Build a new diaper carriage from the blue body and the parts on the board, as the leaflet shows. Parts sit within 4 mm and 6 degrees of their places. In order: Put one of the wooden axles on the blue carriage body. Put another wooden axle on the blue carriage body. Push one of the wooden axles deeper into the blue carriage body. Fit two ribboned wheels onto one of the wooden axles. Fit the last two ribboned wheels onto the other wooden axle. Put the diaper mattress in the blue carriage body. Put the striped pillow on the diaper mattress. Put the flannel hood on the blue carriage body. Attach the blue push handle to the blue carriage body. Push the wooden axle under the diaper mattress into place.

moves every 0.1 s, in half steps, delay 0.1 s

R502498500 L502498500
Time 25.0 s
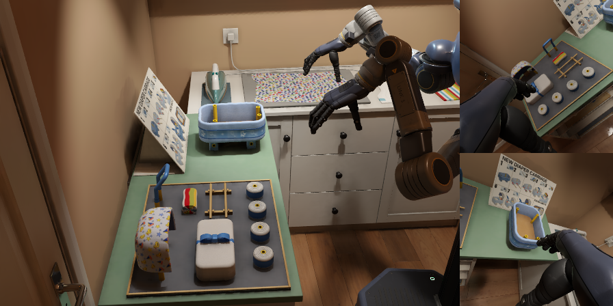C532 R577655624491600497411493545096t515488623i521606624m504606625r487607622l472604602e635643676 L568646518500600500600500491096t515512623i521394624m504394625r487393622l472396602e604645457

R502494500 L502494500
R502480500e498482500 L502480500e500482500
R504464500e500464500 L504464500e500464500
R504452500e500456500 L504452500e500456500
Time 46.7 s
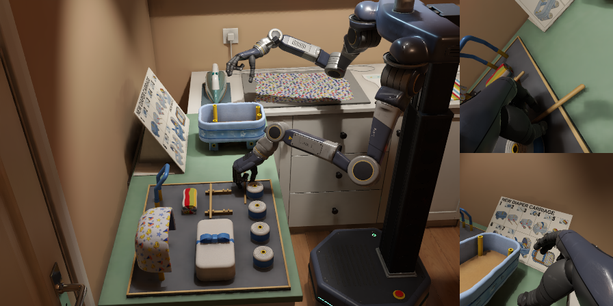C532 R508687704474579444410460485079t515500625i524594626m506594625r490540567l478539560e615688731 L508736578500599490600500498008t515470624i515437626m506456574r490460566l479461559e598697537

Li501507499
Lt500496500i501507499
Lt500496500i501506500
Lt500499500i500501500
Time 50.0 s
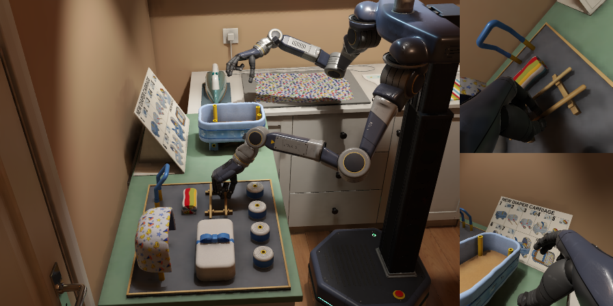C532 R508687704474579444410460485079t515500625i524594626m506594625r490540567l478539560e615689731 L491731557501599485600500505000t515465624i516444625m506456572r490460565l479461559e588688532

L502502500498498500500
L502506500496496500500
L502510500496496500500
L502510500
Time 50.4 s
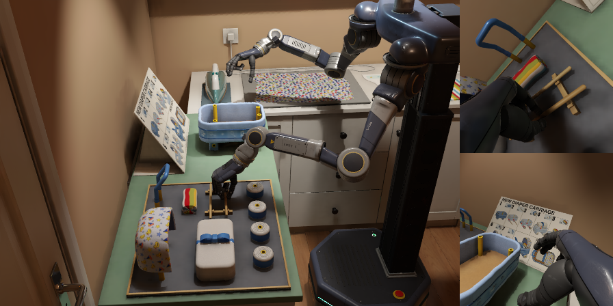C532 R508686704474579444410460485079t515500625i524594626m506594625r490540567l478539560e615689731 L491732557502599483600500507000t515465624i516444625m506456572r490460565l479461559e588688533

hold
hold
L502500500
hold
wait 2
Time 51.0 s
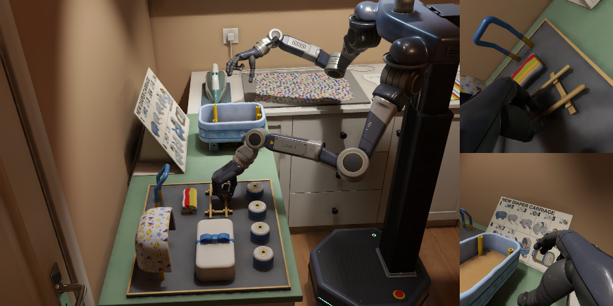C532 R508686704474579444410460485079t515500625i524594626m506594625r490540567l478539560e615689731 L491733557502599483600500508000t515465624i516444625m506456572r490460565l479461559e587688533

Lt500499500i500501500
Lt501500500i500501500
Lt500502500i500498500
Lt500503500i500497500
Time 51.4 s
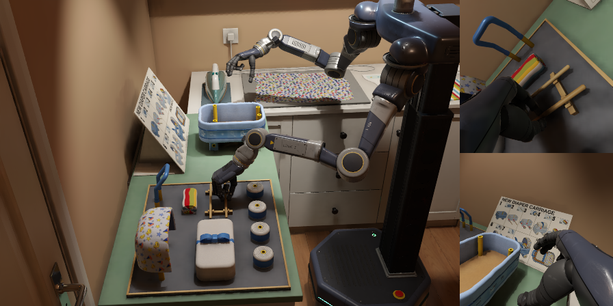C532 R508687704474579444410460485079t515500625i524594626m506594625r490540567l478539560e615689731 L491733557502599483600500508000t515465624i516444626m506456572r490460565l479461559e587688533

Lt500504500i500495500
Lt500504500i499493500m500500501
Lr500500501l500500501
Lm500500501
